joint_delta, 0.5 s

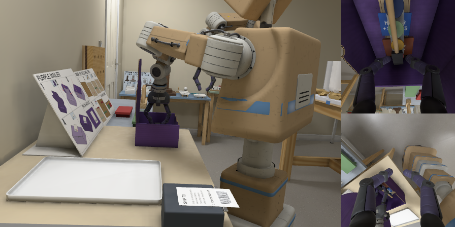R joints 137 29 -117 109 -74 35 -17, 370 -237 210, 0 1 -100, -100 -5 0, 23, tips 0 -20 146, 0 19 146. L joints 103 -8 -110 68 -61 11 29, 462 -18 61, 15 -19 -97, 77 64 0, 33, tips 0 25 146, 0 -25 147. Torso joints 441. Base. Camera -312 954 346, 58 -79 -19, -80 -60 6

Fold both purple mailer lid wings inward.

R509496480491512507495501t500500500i500500500 L605573571650427546534493t500495499i500507499 B500500500
